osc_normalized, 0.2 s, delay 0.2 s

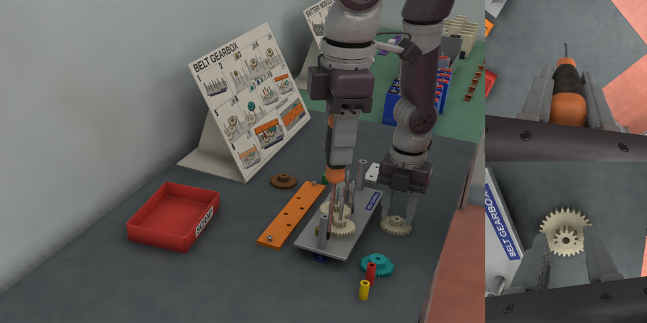R 282 1 883, 0 0 -100, -100 -1 0, 39. L 323 356 1181, 0 -1 -100, -53 85 0, 30. Base. Camera 127 1055 1541, 38 -79 -47, -90 -45 2

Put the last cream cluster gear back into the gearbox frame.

[-0.004, -0.001, 0.000, 0.000, 0.000, 0.000, 0.18, 0.000, 0.000, 0.000, 0.000, 0.000, 0.000, 0.56, 0.000, 0.000, 0.000]
